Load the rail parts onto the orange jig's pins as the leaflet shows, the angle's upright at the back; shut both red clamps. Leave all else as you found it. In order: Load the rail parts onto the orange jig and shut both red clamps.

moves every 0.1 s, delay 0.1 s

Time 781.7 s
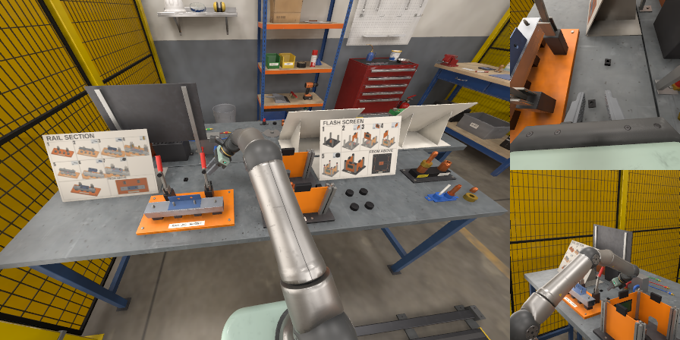C542 R446646411431571484477500597034e507569339

R500517496
hold
hold
hold
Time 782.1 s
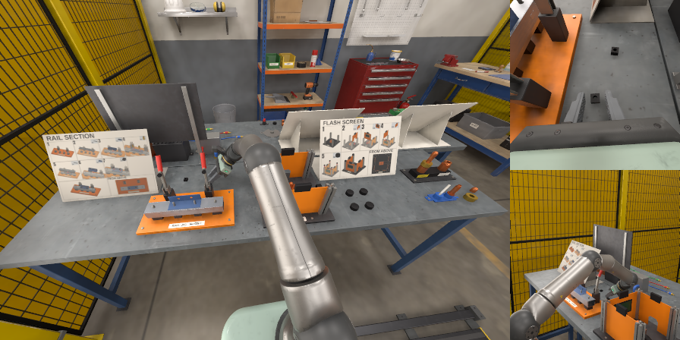C542 R446655409431571483475500597034e507572341

R497506499
R495511498500501500500
R494512498
R495510498
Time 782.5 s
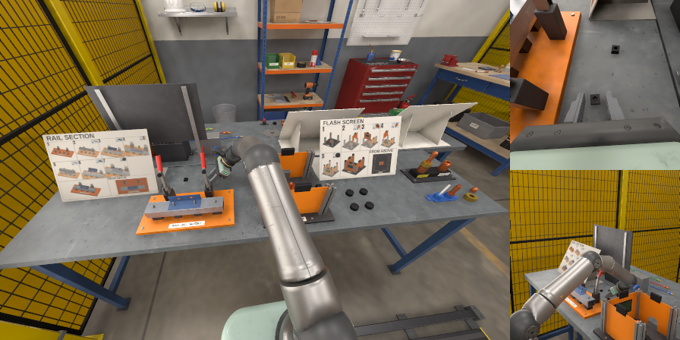C542 R445658408431571483476500597034e506573341

R497507499
hold
hold
R500500500500500499476
hold
